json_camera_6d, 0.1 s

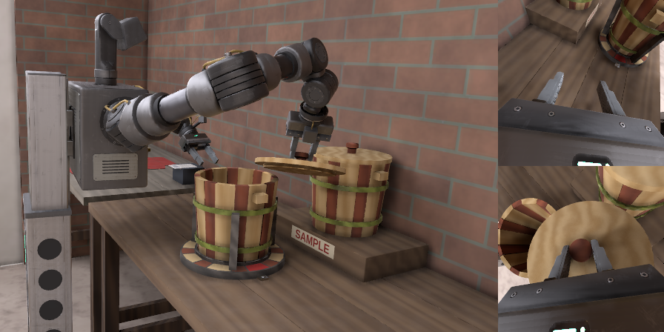R 137 -28 1264, -14 74 66, 99 14 5, 37. L -151 -20 1764, 55 72 -43, -69 10 -72, 62. Base. Camera 1311, 6 -98 -20
{"right": {"position": [0.137, -0.028, 1.264], "rotation": [0.055, -0.661, 0.748, 0.989, 0.137, 0.049], "gripper": 0.037}, "left": {"position": [-0.151, -0.020, 1.764], "rotation": [0.472, -0.689, -0.550, -0.688, 0.102, -0.718], "gripper": 0.062}, "base": [0.000, 0.000, 0.000]}

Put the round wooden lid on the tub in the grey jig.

{"right": {"position": [0.077, -0.039, 1.285], "rotation": [-0.101, -0.735, 0.671, 0.963, 0.098, 0.251], "gripper": 0.027}, "left": {"position": [-0.151, -0.020, 1.764], "rotation": [0.472, -0.689, -0.550, -0.688, 0.103, -0.718], "gripper": 0.062}, "base": [0.000, 0.000, 0.000]}
